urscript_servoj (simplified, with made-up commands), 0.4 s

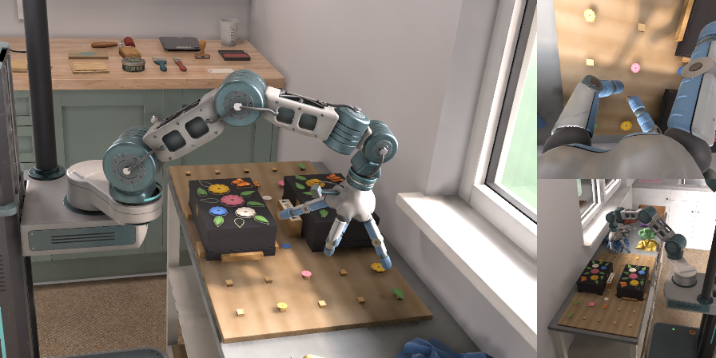R joints 62 -41 46 65 -15 82 -60, 553 -270 118, -21 11 -97, 59 81 -3, 19, tips 0 -19 157, 124 0 138, 0 18 157, -124 0 138. Torso joints 535. Base. Camera 46 -1431 837, 26 87 -42, 96 -25 7
servoj([1.0782, -0.7229, 0.8109, 1.1299, -0.2591, 1.4345, -1.0404])
rq_move(225)
set_thumb([0.000, -0.019, 0.157])
set_index([0.124, 0.000, 0.138])
set_middle([0.000, 0.018, 0.157])
set_ring([-0.124, 0.000, 0.138])
set_torso([0.535])
set_base([0.000, 0.000, 0.0000])

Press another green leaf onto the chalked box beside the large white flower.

servoj([0.8273, -0.3731, 1.0840, 0.7858, -0.3272, 1.5299, -1.1805])
rq_move(223)
set_thumb([0.000, -0.020, 0.158])
set_middle([0.000, 0.019, 0.157])
set_base([0.000, 0.000, -0.0002])
